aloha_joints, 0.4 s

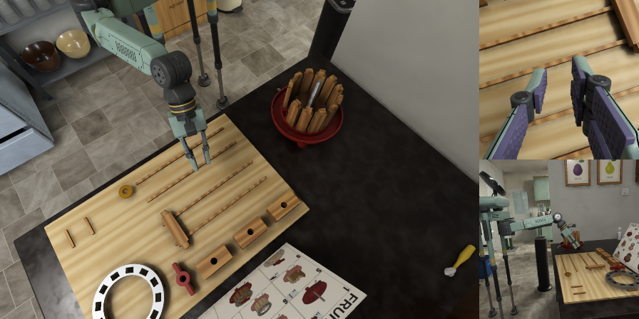R joints 77 97 -82 95 -101 68 34, 825 -290 901, 55 -13 -83, -22 -98 0, 25. Torso joints 589. Base. Camera 1126 -355 1551, -34 22 -91, 53 85 0
[1.342, 1.695, -1.439, 1.650, -1.760, 1.186, 0.591, 0.21, 0.589, 0.000, 0.000, 0.000]

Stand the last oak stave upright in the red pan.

[1.506, 1.411, -1.386, 1.497, -1.693, 0.756, -0.056, 0.20, 0.588, 0.000, 0.000, 0.000]
